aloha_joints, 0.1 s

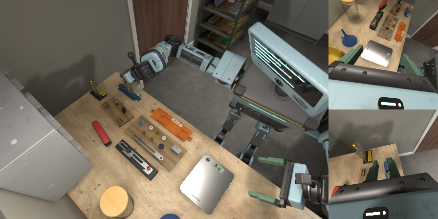R joints 84 95 -38 109 -137 115 91, 355 -696 178, -6 -79 -61, -100 9 -1, 28. L joints 115 20 -36 89 -82 94 -14, 523 37 303, 8 -76 -64, -100 -10 0, 110. Torso joints 369. Base. Camera 813 -127 917, -45 -31 -84, -57 82 0
[2.009, 0.357, -0.629, 1.550, -1.426, 1.637, -0.242, 1.00, 1.462, 1.663, -0.663, 1.901, -2.384, 2.006, 1.595, 0.26, 0.369, 0.000, 0.000, 0.000]

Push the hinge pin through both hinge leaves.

[2.007, 0.358, -0.629, 1.550, -1.426, 1.637, -0.243, 1.00, 1.406, 1.648, -0.603, 1.914, -2.385, 1.993, 1.574, 0.26, 0.369, 0.000, 0.000, 0.000]
